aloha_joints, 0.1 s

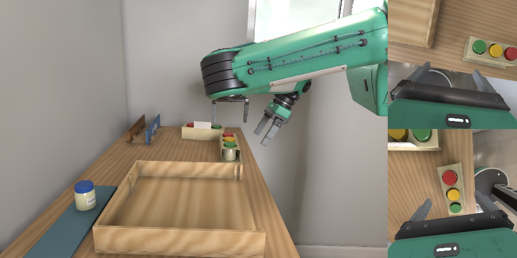R joints 69 50 -80 114 -105 90 140, 513 -223 137, -1 -1 -100, -97 -23 1, 110. L joints 75 -2 -104 116 51 -105 133, 383 -85 119, 45 12 -89, 25 -97 -1, 110. Torso joints 741. Base. Camera 353 816 390, 27 -92 -27, -96 -29 1
[1.310, -0.029, -1.809, 2.022, 0.891, -1.827, 2.322, 1.00, 1.201, 0.865, -1.398, 1.991, -1.835, 1.575, 2.445, 1.00, 0.741, 0.000, 0.000, 0.000]

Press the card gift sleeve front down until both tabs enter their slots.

done
